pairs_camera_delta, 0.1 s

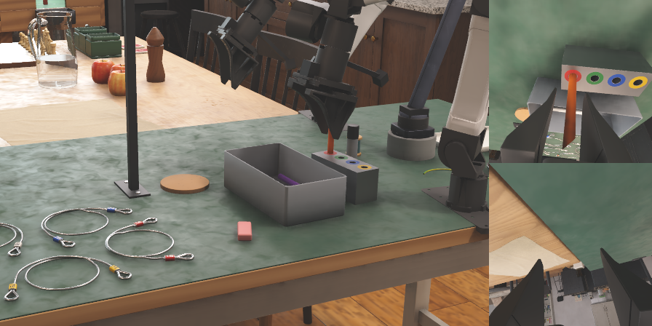R -31 -185 1853, -59 81 0, 32 24 -92, 75. L 160 -60 1496, -27 95 17, 44 28 -85, 36. Camera 505, 2 -95 -31

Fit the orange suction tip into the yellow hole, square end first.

L: position x=-1 y=+2 z=+0 rotation rx=-0.1 ry=-0.1 rz=-0.1 grip=+1
